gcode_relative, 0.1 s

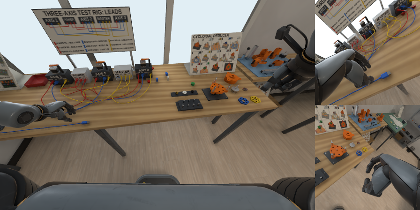R 420 -400 284, -1 25 -97, 41 -88 -23, 6, tips 17 30 107, 25 62 109, 6 44 75, -13 40 66. L 423 462 87, 6 -2 -100, -98 -22 -5, 26, tips 17 -25 124, 25 -68 125, 6 -68 125, -13 -40 67. Base. Camera 126 0 556, 62 0 -78, 1 -100 0

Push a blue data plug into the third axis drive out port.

T2 G91 G1 X-0.3 Y0.2 Z-3.0 A0.0 B0.0 C0.0 S25.8
